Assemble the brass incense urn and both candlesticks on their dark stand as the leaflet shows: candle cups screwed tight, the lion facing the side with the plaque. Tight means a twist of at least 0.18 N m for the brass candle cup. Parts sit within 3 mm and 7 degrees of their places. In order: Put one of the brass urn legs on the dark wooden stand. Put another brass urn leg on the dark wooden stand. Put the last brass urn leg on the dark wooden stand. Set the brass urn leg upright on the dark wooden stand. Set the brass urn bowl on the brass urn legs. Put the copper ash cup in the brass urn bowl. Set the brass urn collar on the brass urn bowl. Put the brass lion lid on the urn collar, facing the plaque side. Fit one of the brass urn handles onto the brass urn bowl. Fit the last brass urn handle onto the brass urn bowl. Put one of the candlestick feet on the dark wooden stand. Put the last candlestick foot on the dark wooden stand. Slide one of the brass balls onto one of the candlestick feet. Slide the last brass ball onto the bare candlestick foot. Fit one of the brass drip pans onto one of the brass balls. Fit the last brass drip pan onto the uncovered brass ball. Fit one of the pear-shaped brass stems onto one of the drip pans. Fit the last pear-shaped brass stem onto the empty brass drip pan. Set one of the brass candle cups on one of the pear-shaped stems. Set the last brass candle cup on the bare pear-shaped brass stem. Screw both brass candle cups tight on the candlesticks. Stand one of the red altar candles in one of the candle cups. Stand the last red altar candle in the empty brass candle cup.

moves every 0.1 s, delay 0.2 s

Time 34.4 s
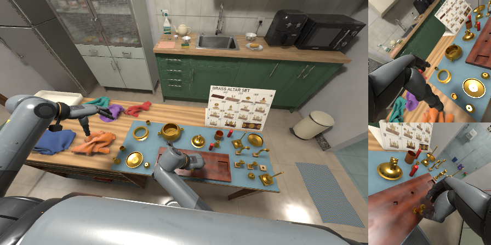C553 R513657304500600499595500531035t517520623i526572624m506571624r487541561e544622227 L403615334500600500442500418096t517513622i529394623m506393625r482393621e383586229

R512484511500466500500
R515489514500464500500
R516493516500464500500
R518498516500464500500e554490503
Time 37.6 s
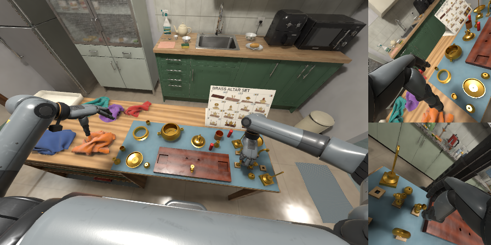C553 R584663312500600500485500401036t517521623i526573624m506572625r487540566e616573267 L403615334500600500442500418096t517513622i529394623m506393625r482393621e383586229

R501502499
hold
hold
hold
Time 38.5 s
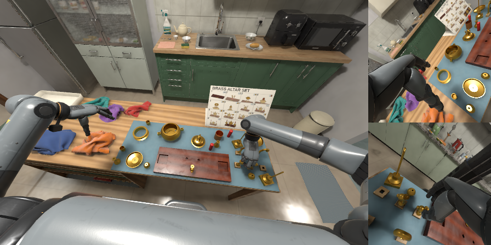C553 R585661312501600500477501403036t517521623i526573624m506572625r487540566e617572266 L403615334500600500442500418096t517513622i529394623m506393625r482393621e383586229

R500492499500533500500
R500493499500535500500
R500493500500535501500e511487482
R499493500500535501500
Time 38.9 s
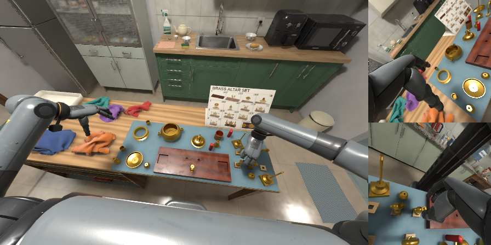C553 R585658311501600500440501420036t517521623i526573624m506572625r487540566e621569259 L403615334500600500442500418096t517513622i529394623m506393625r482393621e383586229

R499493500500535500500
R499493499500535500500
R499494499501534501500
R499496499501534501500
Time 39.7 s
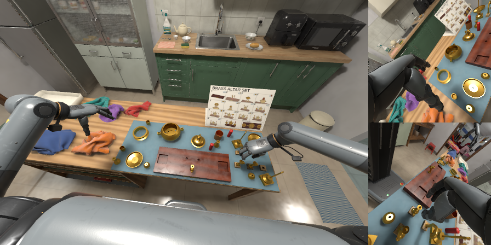C553 R584653311501600499402501520036t517521623i526573624m506572625r487540566e628554240 L403615334500600500442500418096t517513622i529394623m506393625r482393621e382586229

R501506499501533499500
R500506500501527499500
R499504500501521500500
R498504499501518501500e501510485
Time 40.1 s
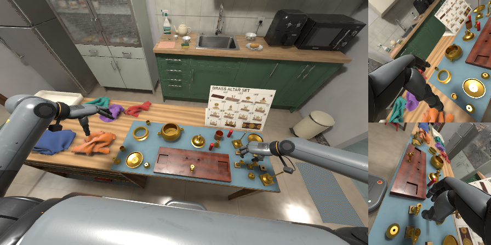C553 R584656311501600499420502560036t517521623i526573624m506572625r487540566e628549236 L403615334500600500442500418096t517513622i529394623m506393625r482393621e383586229

R497504498501518501500e500520477 Le501502500
R498505499500521500500e498530470
R499505500500525500500
R501506500501529499500
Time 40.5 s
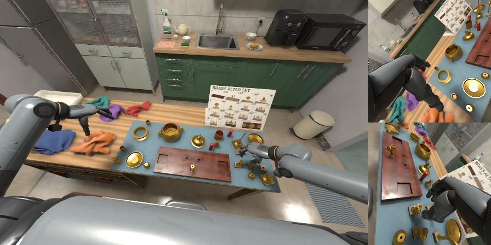C553 R583658311500600499444501583036t517521623i526573624m506572625r487540566e628556227 L403615334500600500442500418096t517513622i529394623m506393625r482393621e383587229

R501507500501533499500
R502508500500534499500
R501508500500531499500
R500508500500524499500
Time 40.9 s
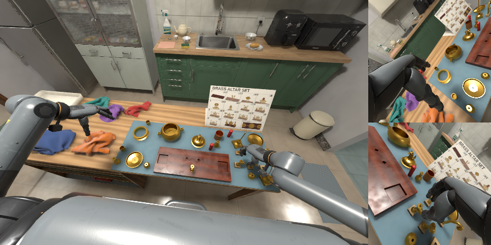C553 R583660311499600499482501598036t517521623i526573624m506572625r487540566e620577211 L403615334500600500442500418096t517513622i529394623m506393625r482393621e383587229

R500508500500515499500
R499506500500508499500
hold
R500501500
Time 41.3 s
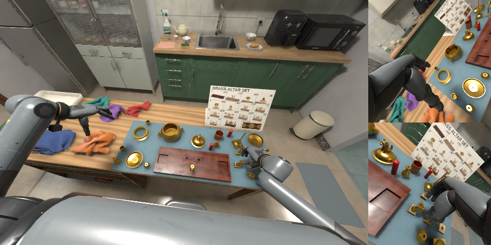C553 R584663311500600499513501599036t517521623i526573624m506572625r487540566e613589206 L403615334500600500442500418096t517513622i529394623m506393625r482393621e383587229

hold
hold
hold
R500504501
R500508501501498500500
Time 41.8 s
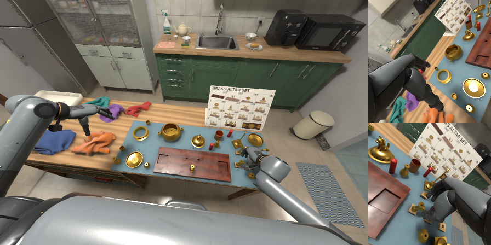C553 R584664311500600499515501599036t517521623i526573624m506572625r487540566e612590206 L403615334500600500442500418096t517513622i529394623m506393625r482393621e383587229

R500513501
R500517501500498499500
R500518501
R500516501501499500500
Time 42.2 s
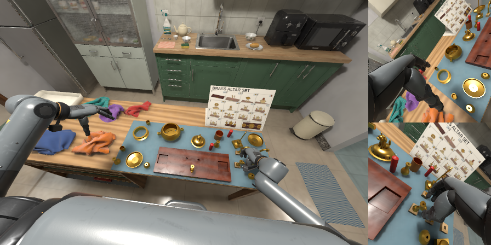C553 R584669312501600500512500599036t517521623i526573624m506572625r487540566e611592207 L403615334500600500442500418096t517513622i529394623m506393625r482393621e383587229

R500513500
R500509499t500503500i500498500m500497500
Rt500505500i500496500m500495500
Rt500505500i500496500m500495500
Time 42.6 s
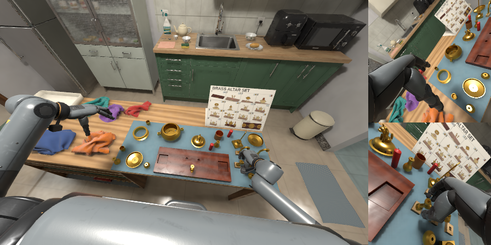C553 R584675312501600501511499599033t517522623i526572624m506571625r487540566e608595207 L403615334500600500442500418096t517513622i529394623m506393625r482393621e383587229

Rt500504500i500496500m500495500
Rt500504500i500496500m500495500
Rt500504500i500496500m500495500
Rt500504500i500496500m500495500
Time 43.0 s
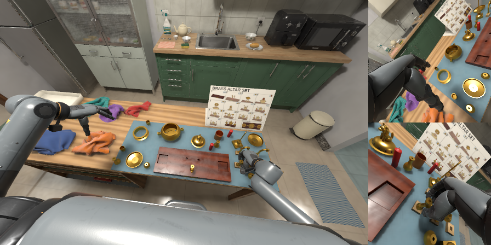C553 R584675312501600501511499599023t517527624i525567624m506565625r487540566e608595207 L403615334500600500442500418096t517513622i529394623m506393625r482393621e383587229

Rt500504500i500496500m500495500
Rt500499500i500496500m500499500
Ri500496500
Ri500495500m500501499
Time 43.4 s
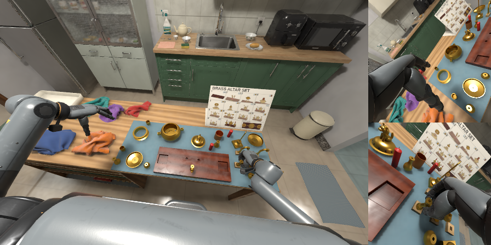C553 R584675312501600501511499599018t517528624i525562625m506562625r487540566e608595207 L403615334500600500442500418096t517513622i529394623m506393625r482393621e383587229

R500498500t500505499i500499500m500497499
R500495500t501512497i500497498m500494498r500500498
R501489500t501513497r500500497
R500484500t501512497i500496499m500494498
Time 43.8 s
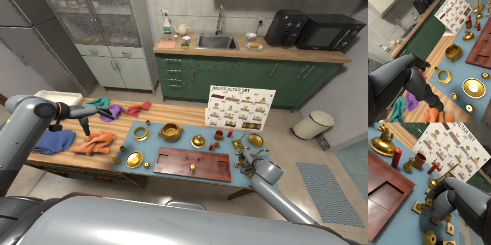C553 R584673312501600501511499599013t517530623i525560624m506560625r487540565e609595207 L403615334500600500442500418096t517513622i529394623m506393625r482393621e383587229

R499485500i500495499m500495498r500500497
R500488500t501509498i499493498m500494498r500500497
R500493500
Rt501511497i499492497m500495498r500500497
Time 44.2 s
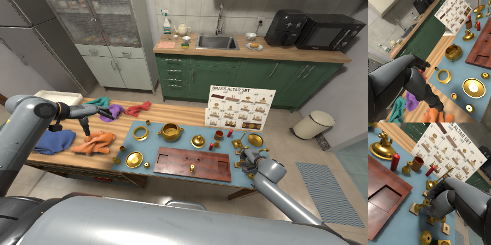C553 R584668312501600501511499599009t517533623i525560624m506558624r487540562e611592206 L403615334500600500442500418096t517513622i529394623m506393625r482393621e383587229

R500499500t501513496i499491497m500494497
Rt502515495r500501497
Rt502513495m500495498
R500501500t501507497i500497499r500501498
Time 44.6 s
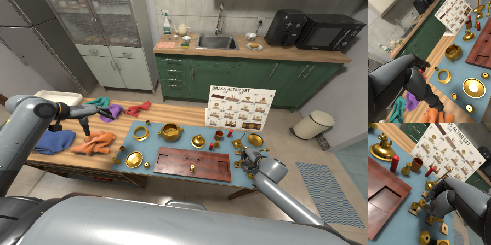C553 R584667312501600501511499599000t517542620i524554622m506553621r487541559e611592207 L403615334500600500442500418096t517513622i529394623m506393625r482393621e383587229

Rt499492503i500504502m500503503r500499509
Rt500494504i500501502m500501503
Rt500496503m500500502
Rt500501502i500497501m500497501
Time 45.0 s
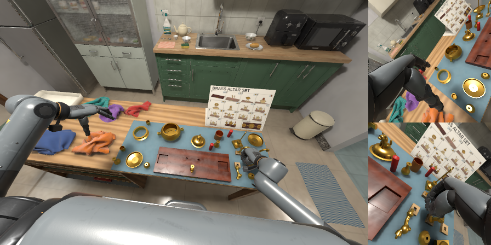C553 R584667312501600501511499599001t517538623i524556624m506553624r487540566e611592207 L403615334500600500442500418096t517513622i529394623m506393625r482393621e383587229

Rt500497500i500503500m500506500
R500497499500499500500t500494500i501506500m500509500
R500493499499496501500
R500490499499490502500
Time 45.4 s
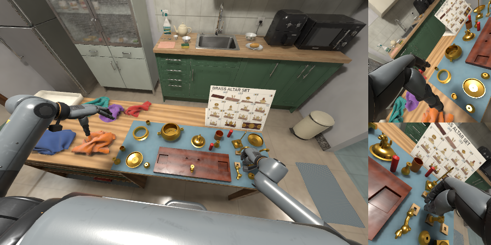C553 R584667312501600500510500600008t517535624i525559625m506559624r487540567e611591207 L403615334500600500442500418096t517513622i529394623m506393625r482393621e383587229

R500489499500484503500t500499500
R500490499499480503500
R500492499498478504500
R501494500499481504500
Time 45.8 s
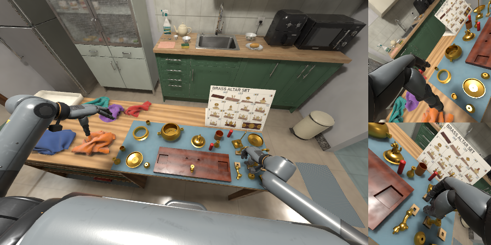C553 R583663311498600499489501599012t517533624i525561625m506561624r487540567e620579211 L403615334500600500442500418096t517513622i529394623m506393625r482393621e383587229

R501495500499488502500
R501497500499494501500
R500499499
R500500499
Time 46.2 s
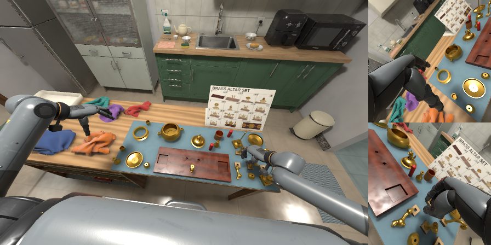C553 R584661311495600497469501595012t517532624i525561625m506561624r487540567e625568218 L403615334500600500442500418096t517513622i529394623m506393625r482393621e383587229

hold
hold
Rt500495501i501506502m500497498
Rt499482502i502521503m500487486
Rt500467501i503534501m500483469
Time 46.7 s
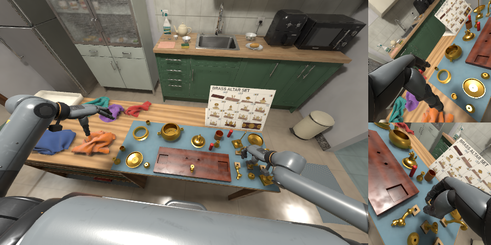C553 R583661311494600497469502595016t517530624i525565626m506559623r487540567e625567219 L403615334500600500442500418096t517513622i529394623m506393625r482393621e383587229

Rt500463498i503535497m500489460
Rt501473497i503523496m500497469
Rt500485496i501511497m500500483
Rm500499493
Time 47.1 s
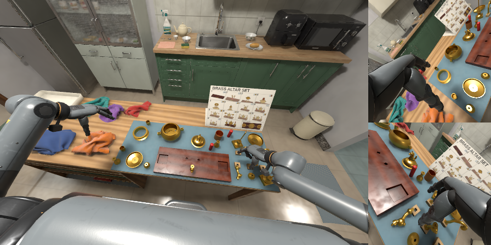C553 R584661311494600497469501595063t517494624i529602625m506544582r487540567e625567219 L403615334500600500442500418096t517513622i529394623m506393625r482393621e383587229

Rt500497499m500499497
hold
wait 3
R500500500500499500500t500503501
R499501499500495501500t500513502i499494501
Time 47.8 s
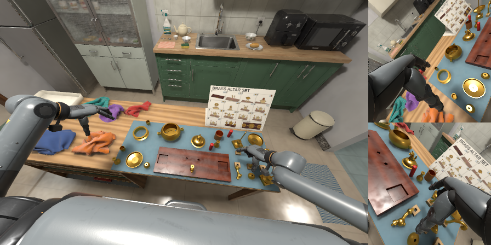C553 R583661311494600497469502595071t517487622i529605624m506544575r487540567e625567219 L403615334500600500442500418096t517513622i529394623m506393625r482393621e383587229

R499501499499490502500t500518502i499489501
R499502499498486502500t500515501i499489501
R500502499498484502500t500511500i499488500
R501502498498484502500t500511500i499488500
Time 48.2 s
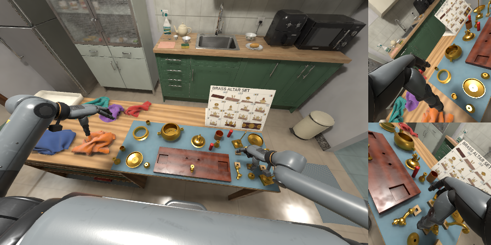C553 R583661310493600495459502591052t517502624i528596625m506544575r487540567e627561226 L403615334500600500442500418096t517513622i529394623m506393625r482393621e383587230

R502501498498484501500t500514500i499489500
R501501498498483501500t500512500i499489500
R499502497497481502500t500509500i499488500e499505512
R497502497496480503500t500507500i499488500
